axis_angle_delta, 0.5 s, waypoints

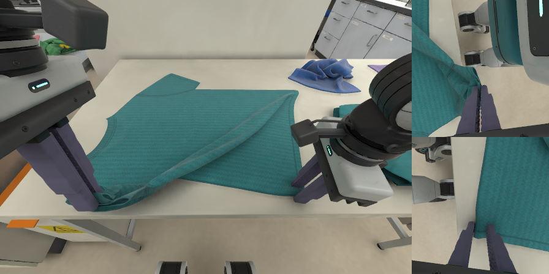R 293 -208 834, 4 0 -100, 98 -17 4, 24. L 230 160 961, -24 -1 -97, -97 -2 24, 4. Base. Head 0 49. Camera 148 0 1179, 66 0 -75, 0 -100 0

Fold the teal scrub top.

right position: 0.4 -0.1 -0.1; rotation: 0.04 0.97 0.23 0.1; gripper: 1.4
left position: 0.0 0.0 0.0; gripper: 0.6
base: 0.0 0.0 0.0
